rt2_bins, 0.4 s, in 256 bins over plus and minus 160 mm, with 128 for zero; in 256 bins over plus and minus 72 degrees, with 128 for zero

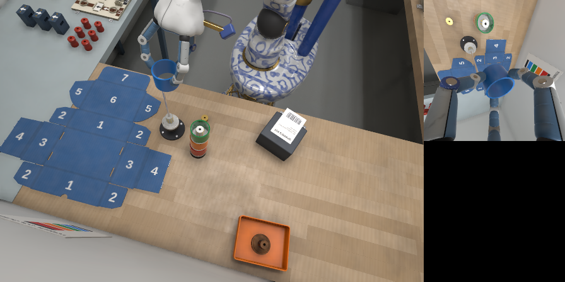R 539 -108 339, 40 -9 -91, 89 -20 41, 51, tips 0 -26 146, 32 18 146, -32 18 146. Base. Camera 797 108 718, -37 -14 -92, -46 88 5

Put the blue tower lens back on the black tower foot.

0 116 105 95 129 129 121 190 128 128 128 128 128 128 128 128 128 128 128 128
